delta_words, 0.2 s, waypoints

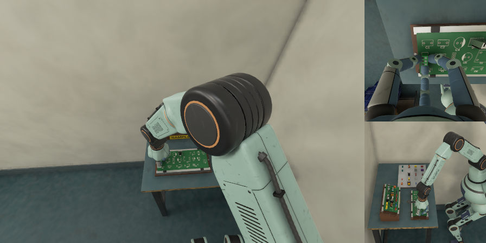R -106 653 352, -2 100 6, 89 5 -46, 14, tips 0 -16 147, 14 7 146, -11 6 146. Base. Camera 685, 0 73 69, 100 0 0

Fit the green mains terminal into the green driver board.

R right 0 open 7t500497500i503502500m496502500 B500500500
